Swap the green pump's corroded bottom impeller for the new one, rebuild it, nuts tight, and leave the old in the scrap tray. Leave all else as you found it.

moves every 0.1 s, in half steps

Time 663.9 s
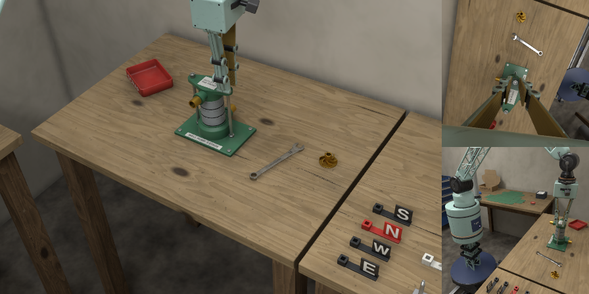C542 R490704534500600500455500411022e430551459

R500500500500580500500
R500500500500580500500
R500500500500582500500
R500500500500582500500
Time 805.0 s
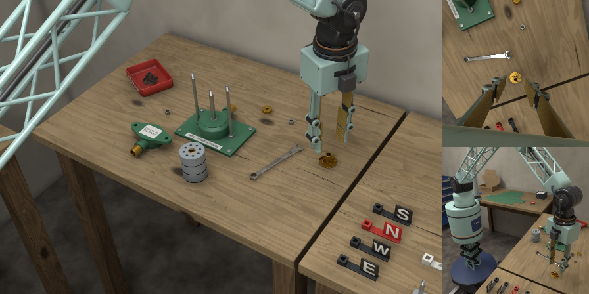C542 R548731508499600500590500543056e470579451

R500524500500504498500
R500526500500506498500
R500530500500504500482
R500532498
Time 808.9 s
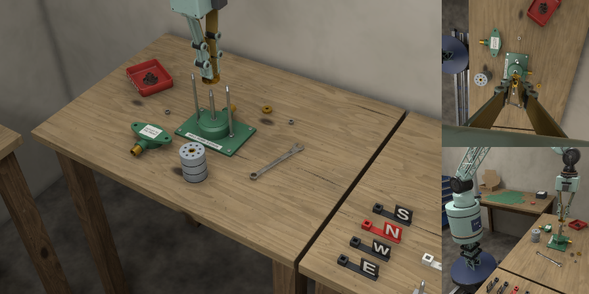C542 R480701542501600500559500581014e423550461

R496536503
R502518500
hold
R500498498
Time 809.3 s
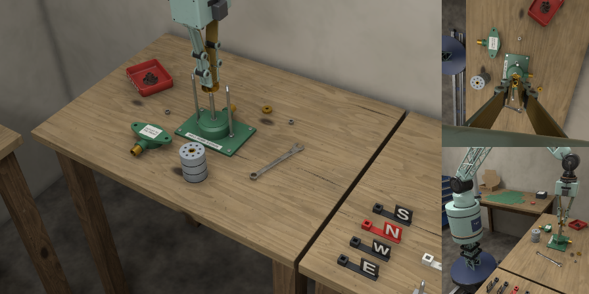C542 R480705542500600500558500581014e425552463

R500500498500498500500
hold
hold
hold
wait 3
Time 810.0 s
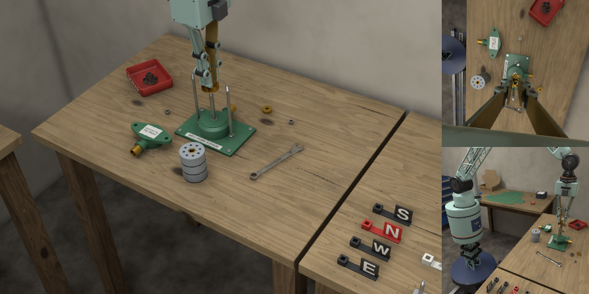C542 R480705542500600500558500582014e425552463

R500504502500502500500
R500508502
R500510500
R498510498
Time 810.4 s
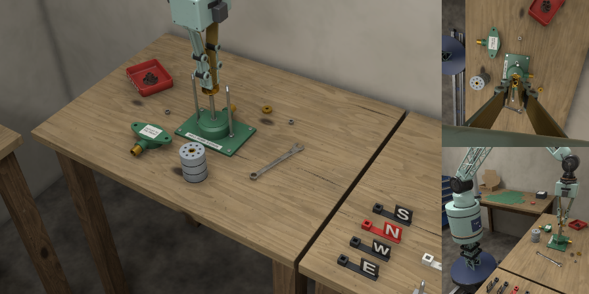C542 R480707542500600500558500581014e425552464

R500510500
R500510502
R500510500
R500510500
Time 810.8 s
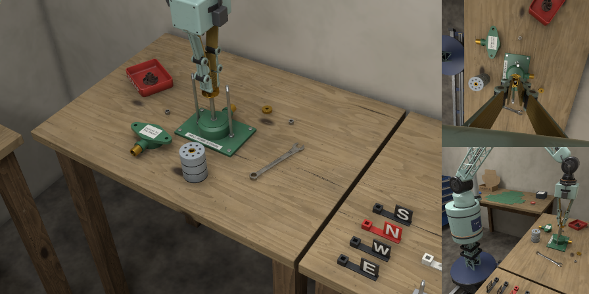C542 R479710542500600500558500581014e426553464

R500510500
R500510500
R500512500
R500512500
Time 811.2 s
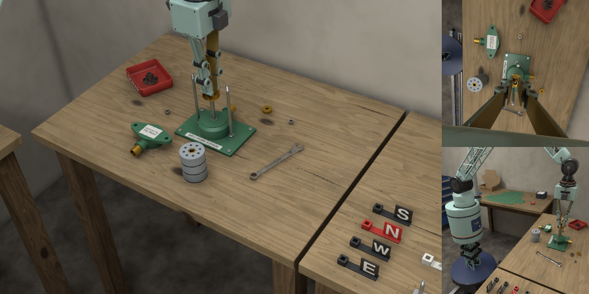C542 R480712542500600500558500581014e426554465

R500512500
R500510500
R500510500
R500510500
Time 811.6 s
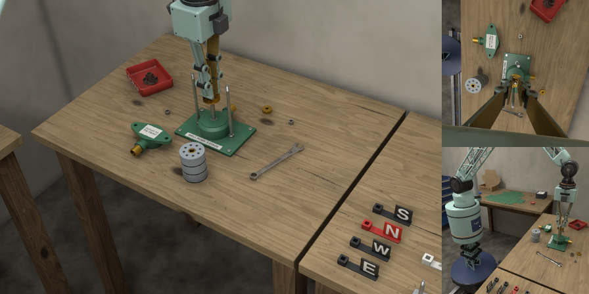C542 R480714542500600500558500581014e427555466

R500510500
R500510500
R500510500
R500510500
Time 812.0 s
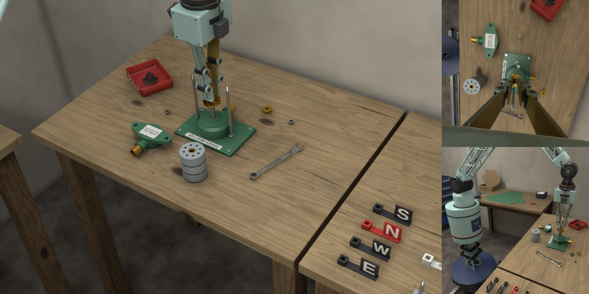C542 R480717542500600500558500581014e428556467

R500510500
R500510500
R500512500
R500512500
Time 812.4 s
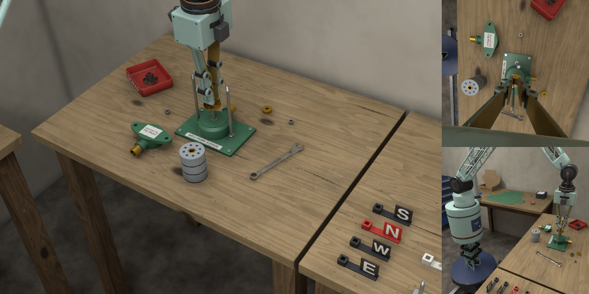C542 R480719542500600500558500581014e428557468

R500512500
R500510500
R500510500
R498510500
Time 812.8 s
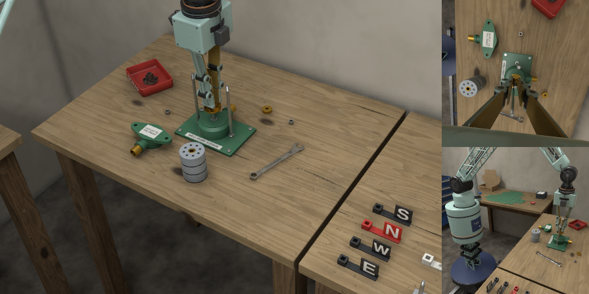C542 R480722542500600500558500581014e429559469

R498510500
R500510500
R500510500
R500512500
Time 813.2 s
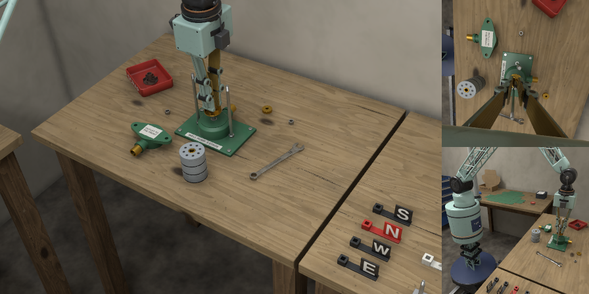C542 R480724542500600500558500581014e430560470

R500510500
R500510500
R500510500
R500512502
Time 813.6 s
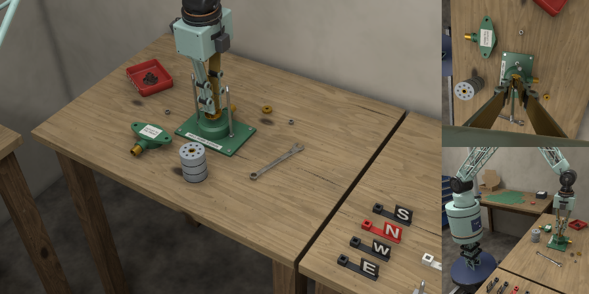C542 R480726542500600500558500581014e430561470

R500512500
R500510500
R500510500
R500510500
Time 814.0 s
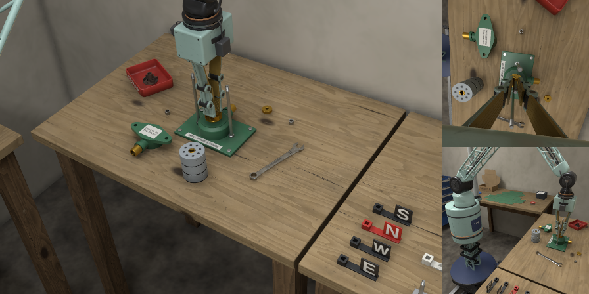C542 R480729542500600500558500581014e431562471

R500510500
R500508500
hold
hold
R500500500
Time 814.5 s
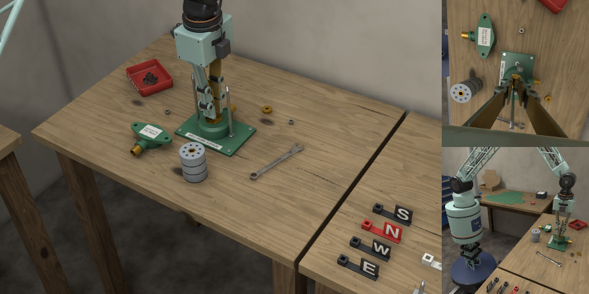C542 R480730542500600500558500581014e431563472

hold
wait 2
R500500500500500500515
hold
hold
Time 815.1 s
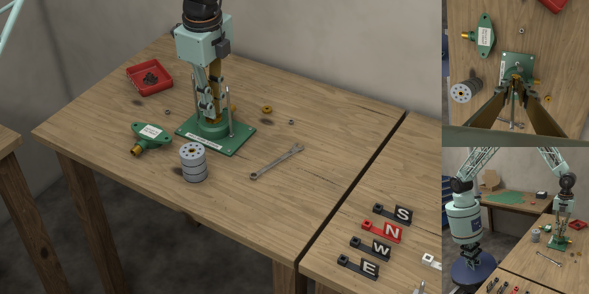C542 R480730542500600500558500581018e431563472

hold
hold
hold
R500496500
R500488502
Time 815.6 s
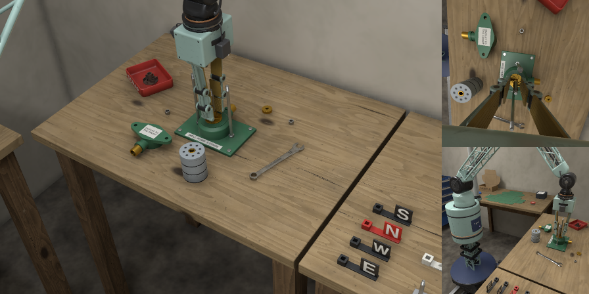C542 R480729542500600500558500581030e431563472

R500474502
R500458500
R500446498
R500442500
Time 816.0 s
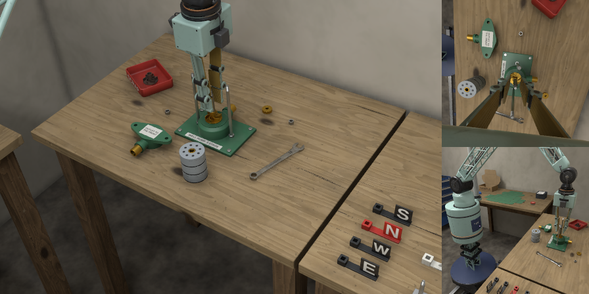C542 R480721542500600501558499581030e429558469

R500442500
R500444500
R499446496
R497452490
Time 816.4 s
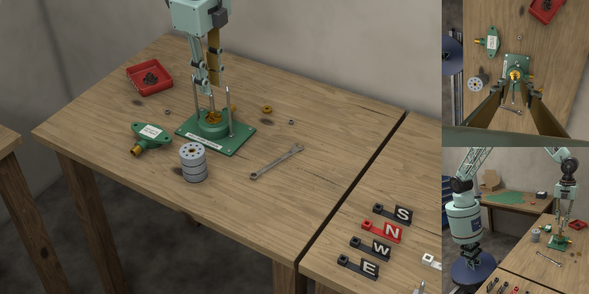C542 R480709542500600501558499581030e426553464

R492464475498500500513
R485478450
R477498424500500500529
R473512407
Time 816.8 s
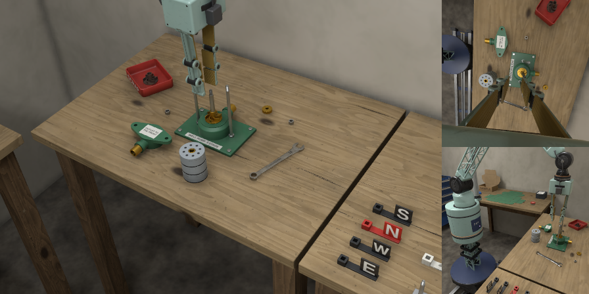C542 R476704532501600501559499581043e422545456

R472526403498500502532
R473538405
R476548413496500503511
R478556428
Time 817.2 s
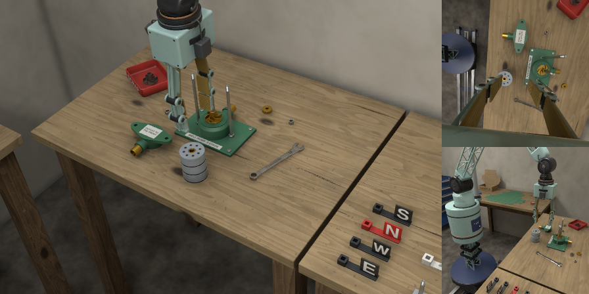C542 R470712511500600502558498581082e421539448

R485556448
R492544471
R496528488
hold
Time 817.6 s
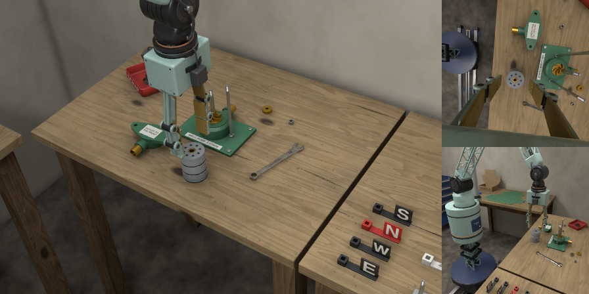C542 R468721504500600501558499581082e424541449

hold
hold
hold
hold
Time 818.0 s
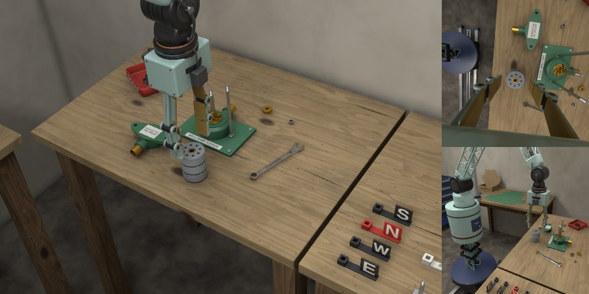C542 R468721504500600500558500581082e424542449

R500500500
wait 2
R500512500
R500526500500498500494
R500544500
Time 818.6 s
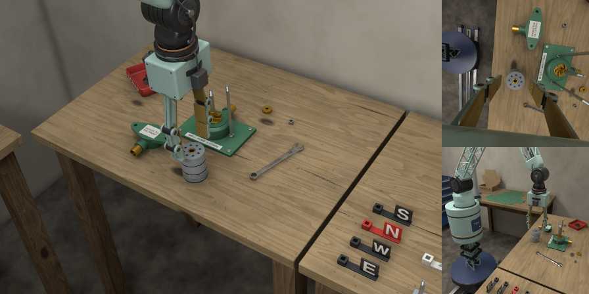C542 R468724504500600500558500581082e425543451

R500552500
R500558500
R500556500
R500550500
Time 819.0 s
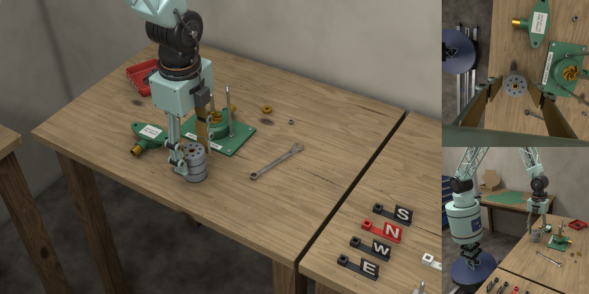C542 R468736504499600500558501582076e430550457

R500544500
R500534500
R500522500
R500510500
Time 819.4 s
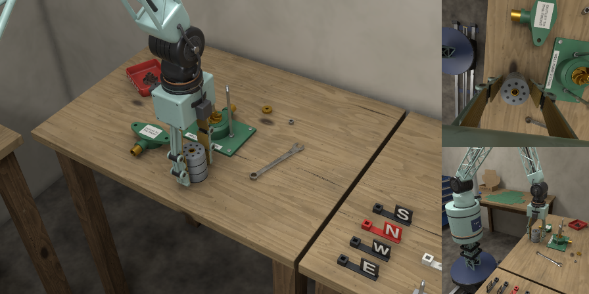C542 R468743504500600500558501582076e433555461

R500502500
hold
R500500500500500498470
hold
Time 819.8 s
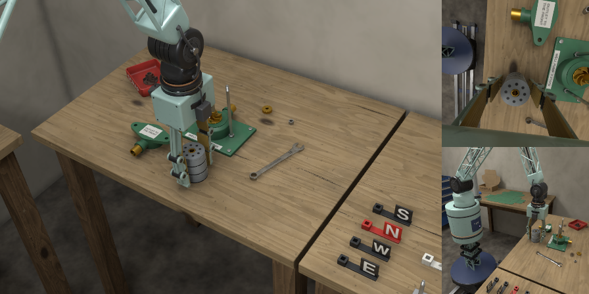C542 R468744504500600500558500582076e433555461

R500500500500500500500
hold
hold
hold
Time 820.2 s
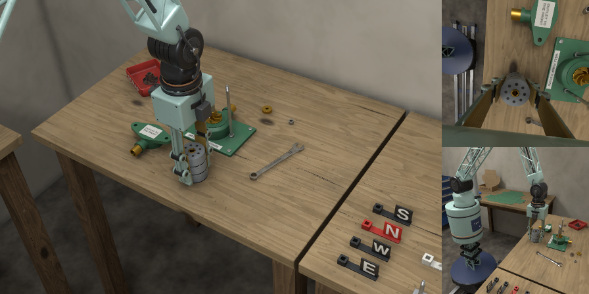C542 R468744504500600500558500582058e433555461

hold
hold
R500488500
R500474502
R501450504
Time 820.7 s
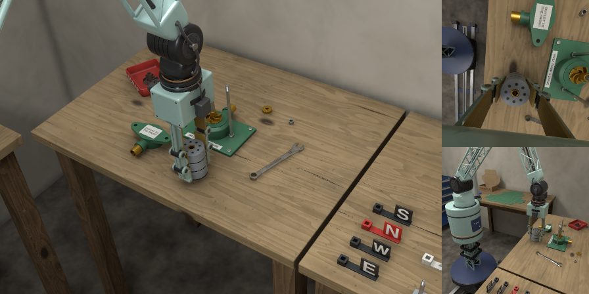C542 R468740504500600500558500582058e432553460

R503430510
R507412521
R509410535
R513414549
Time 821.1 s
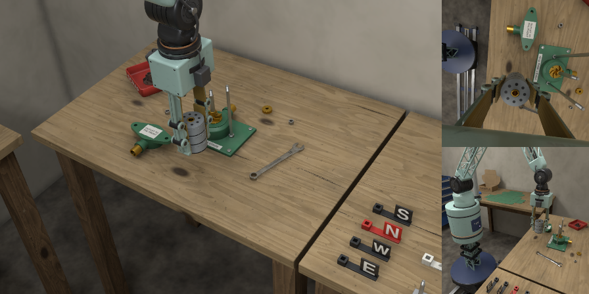C542 R470722510500600500558500582058e426545453

R518420558
R522432570
R523444580
R524456587
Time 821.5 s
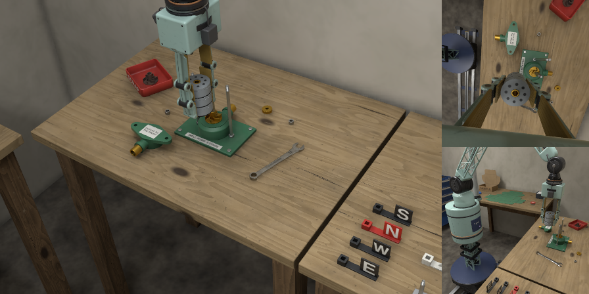C542 R475708525500600499558501582058e423544454

R525466589
R523486580
R519504564
R512516541
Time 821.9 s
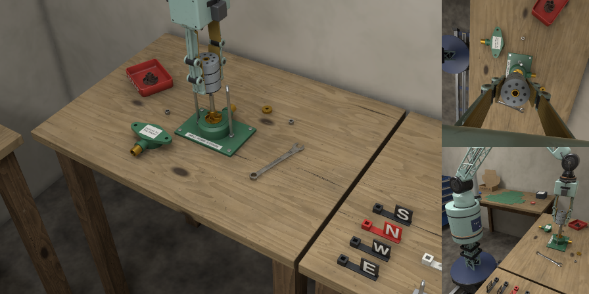C542 R479706541499600498558502582058e425551463

R504518518
R502512502
hold
hold
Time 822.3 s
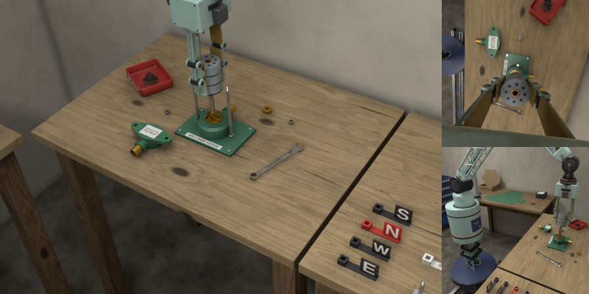C542 R480708542500600500558500582058e426553464

hold
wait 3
R500500500
R498504500
R498506500
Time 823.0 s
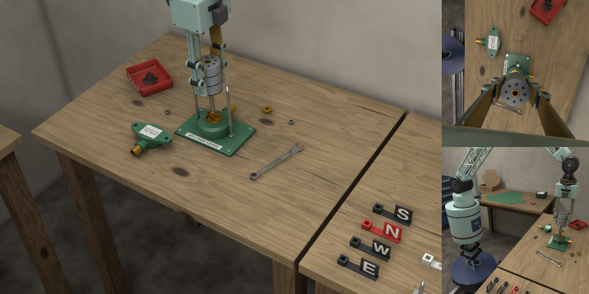C542 R479709542500600500558500582058e426553464

R500508500
R500508500
R500510500
R500510500
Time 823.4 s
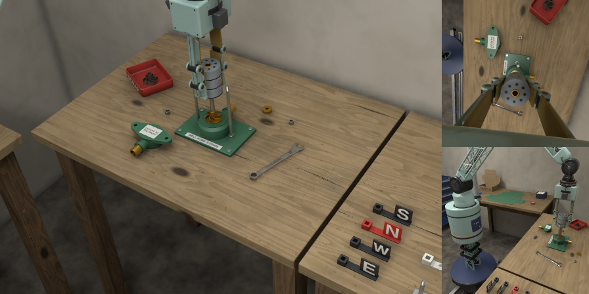C542 R479711542500600500558500582058e426554465

R500510500
R500510498
R500508498
R500508500
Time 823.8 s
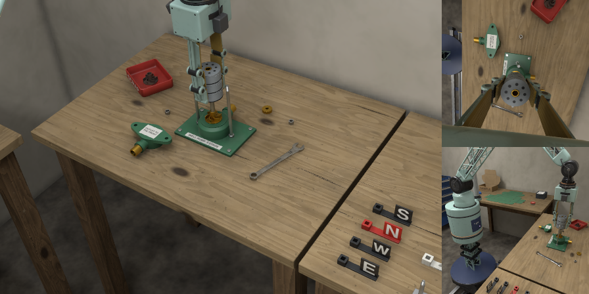C542 R479714542500600500558500582058e427555466

R500508502
R500510502
R500508500
R500508500
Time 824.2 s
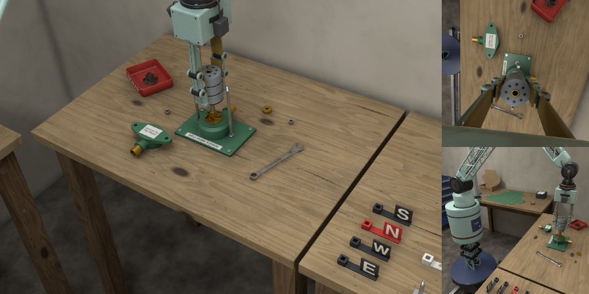C542 R479716542500600500558500582058e427556467

R500508500
R500510500
R500510498
R500510498
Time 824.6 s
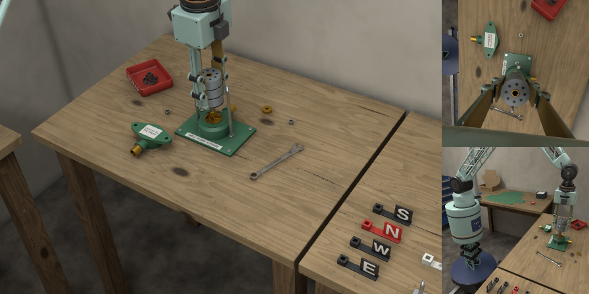C542 R480718542500600500558500582058e428557468

R500510500
R500510500
R500510500
R500508500
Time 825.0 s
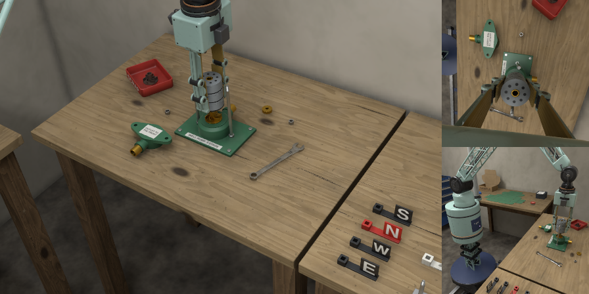C542 R480721542500600500558500582058e429559469

R500508500
R500508500
R500510500
R500510500
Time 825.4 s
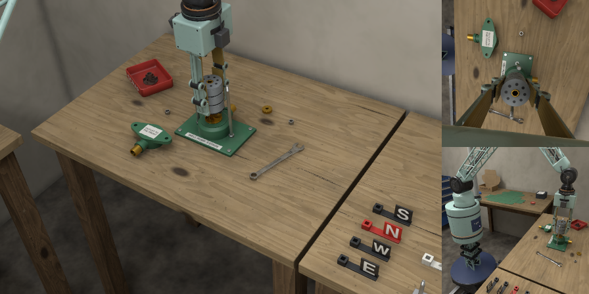C542 R480723542500600500558500582058e429560470

R500510498
R500508498
R500508500
R500510502
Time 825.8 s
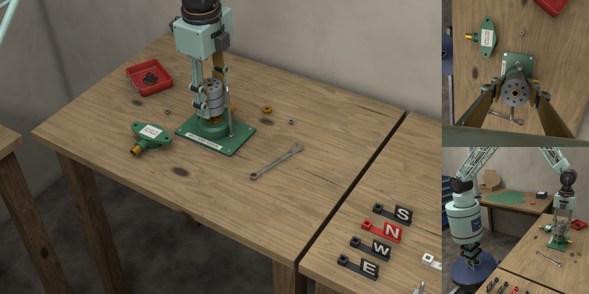C542 R480726542500600500558500582058e430561470

R500510500
R500510500
R500508500
R500510500
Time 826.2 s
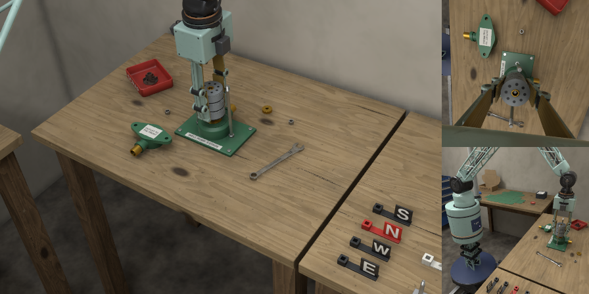C542 R480728542500600500558500582058e431562471

R500508500
R500508500
R500508500
R500510500
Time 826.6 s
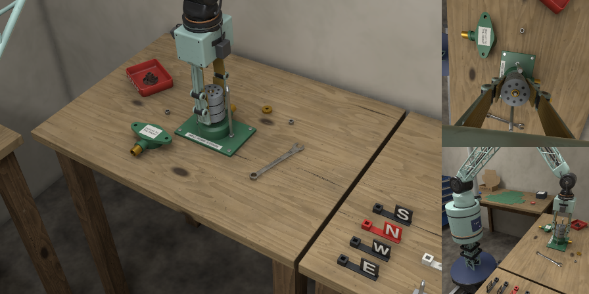C542 R480731542500600500558500582058e431563472

R500510500
R500508500
R500508500
R500506500
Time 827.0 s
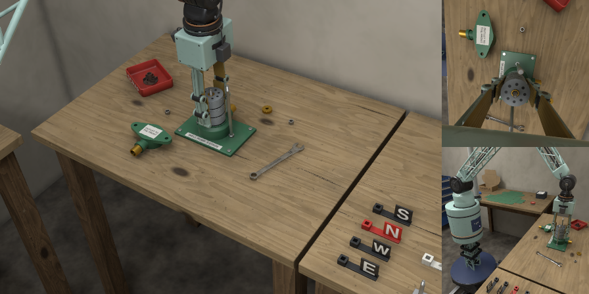C542 R480733542500600500558500582058e432565473

R500504500
hold
R500498500
hold
hold
R500500500
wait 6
R500500500500500500517
hold
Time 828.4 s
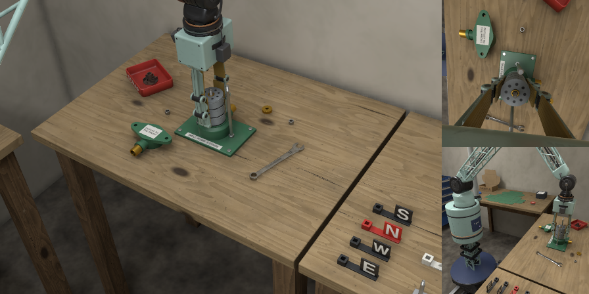C542 R480733542500600500558500582064e432565473

hold
hold
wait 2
R500494500
R500482500
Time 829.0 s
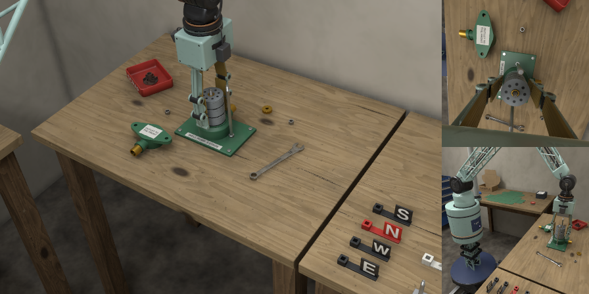C542 R480732542500600500558500582075e432564473

R500466500
R500450500
R500442500
R500440498
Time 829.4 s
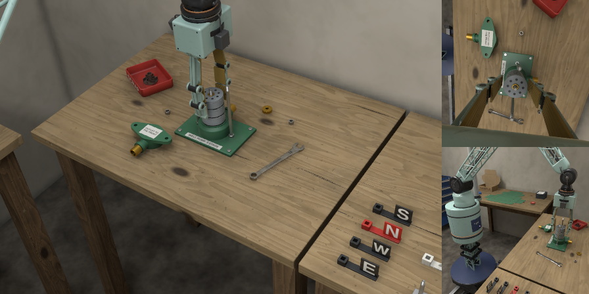C542 R480722542500600500558500582075e429559469

R500442500
R500442500
R503440504500486500500
R511434507500458500500
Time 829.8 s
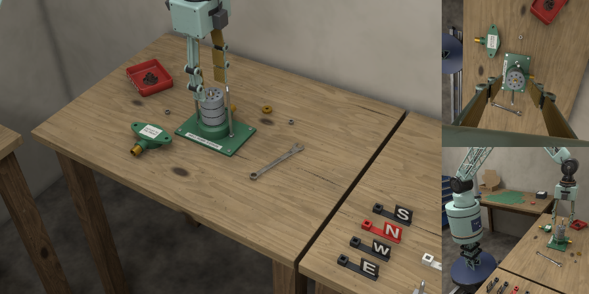C542 R480710542501600501554499584075e426553464

R524438513498438500495
R541450523498430502500
R557472530498426502490
R564492536500426500500
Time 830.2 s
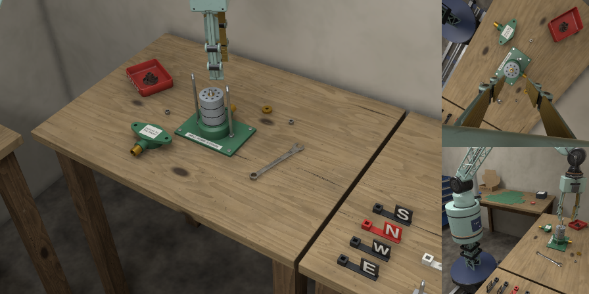C542 R486699545500600500514500599066e428554464

R564512538500426500496
R564526536500428498500
R561538532502428498495
R555548531502426498500
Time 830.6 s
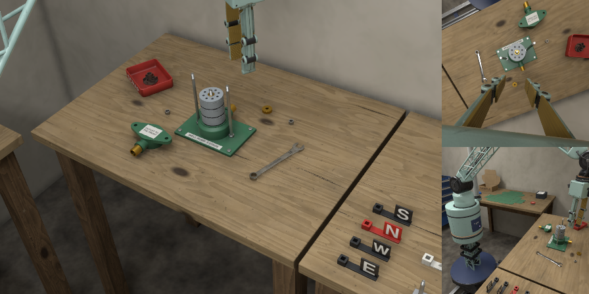C542 R501702553499600499454500589057e437566470

R548556528502426498496
R542566524502428498500
R535570519504428497500
R529572516504426497500
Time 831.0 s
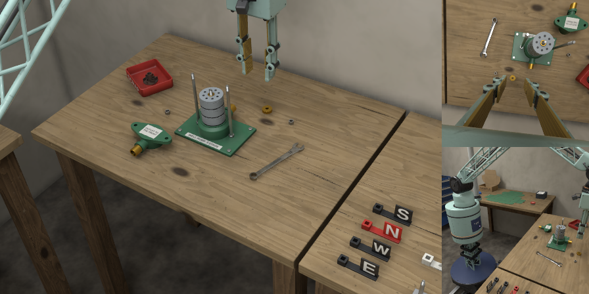C542 R511715558499600499414500551052e445578476

R522574511504428497495
R515576508502428498500
R508566503502438498500
R502550502502454498500
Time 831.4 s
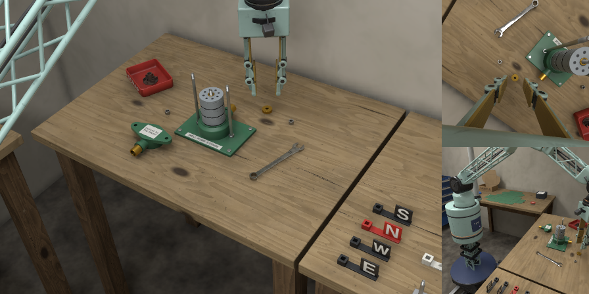C542 R514730560499600499400499501047e450588481

R500528500502474498500
R500512502502490500500
hold
R500500500
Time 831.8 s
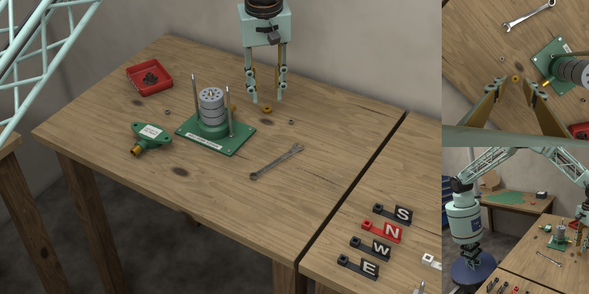C542 R514734560500600500401500489047e450590481

hold
hold
hold
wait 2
R500512500500500500493
